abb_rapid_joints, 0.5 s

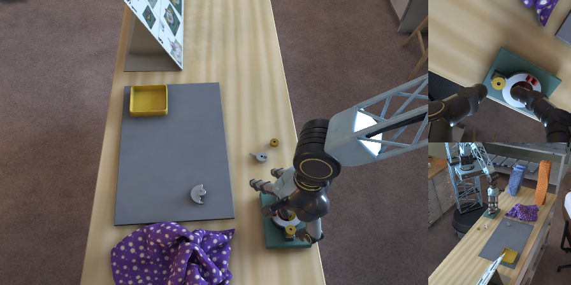R joints 11 31 18 112 -15 39 44, 664 36 95, 0 -1 -100, 89 -47 0, 35, tips 0 -30 176, 30 123 159, 0 28 178, -30 125 157. Torso joints 480. Camera 583 498 952, 33 -51 -80, -83 -56 2
MoveAbsJ [10.8,31.4,18.0,111.9,-15.4,39.1,44.4], vmax, fine, tool0;
g_MoveTo 34.9;
Set_thumb [0.0,-30.2,175.8];
Set_index [30.3,122.8,158.7];
Set_middle [0.0,28.0,177.7];
Set_ring [-30.3,124.7,156.9];
Set_torso [480.0];

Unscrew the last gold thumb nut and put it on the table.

MoveAbsJ [11.1,32.3,18.3,111.9,-15.9,38.5,44.8], vmax, fine, tool0;
g_MoveTo 35.4;
Set_thumb [0.0,-30.7,176.1];
Set_index [30.3,125.3,156.3];
Set_middle [0.0,28.2,177.6];
Set_ring [-30.3,125.5,156.8];
